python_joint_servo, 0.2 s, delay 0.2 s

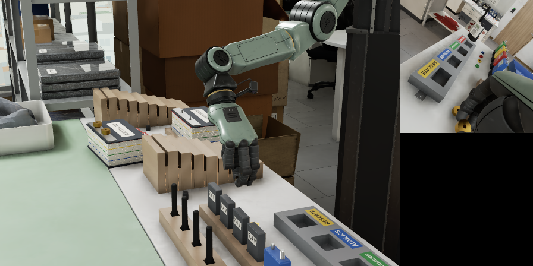R joints 23 38 46 36 -74 -78, 713 -137 98, 0 0 -100, 67 74 0, 14, tips 19 40 148, 31 73 150, 8 73 150, -13 52 68. Torso joints 785. Base. Camera 1785 358 583, -83 -46 -31, -48 87 -1
arm.servo_j([0.402, 0.662, 0.800, 0.630, -1.285, -1.368])
arm.gripper.move(0.014)
arm.move_thumb(0.019, 0.040, 0.148)
arm.move_index(0.031, 0.073, 0.150)
arm.move_middle(0.008, 0.073, 0.150)
arm.move_ring(-0.013, 0.052, 0.068)
torso.move(0.785)
base.move(0.000, 0.000, 0.000)

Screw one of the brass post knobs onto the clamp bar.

arm.servo_j([0.409, 0.636, 0.917, 0.617, -1.363, -1.320])
arm.gripper.move(0.000)
arm.move_thumb(0.022, 0.064, 0.140)
arm.move_index(0.029, 0.060, 0.145)
arm.move_middle(0.008, 0.061, 0.144)
